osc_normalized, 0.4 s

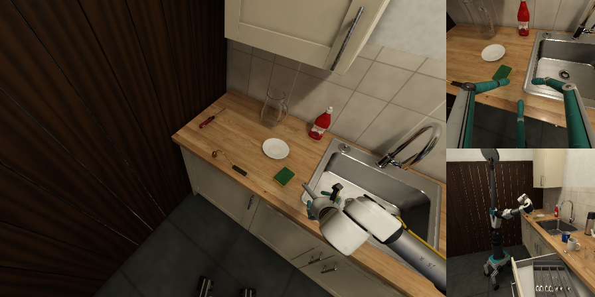R 539 -261 1086, 69 -9 -72, -52 -76 -40, 57, tips 0 -35 200, 30 17 200, -30 17 200. Base. Head 11 52. Camera 167 19 1766, 60 12 -79, 20 -98 0

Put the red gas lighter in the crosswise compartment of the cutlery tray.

[-0.003, -0.044, -0.009, 0.010, -0.001, 0.000, 0.35, 0.000, 0.000, 0.000, 0.000, 0.000, 0.000, 0.000, 0.000, 0.000, 0.134, 0.113, 0.034, 0.000, 0.000]
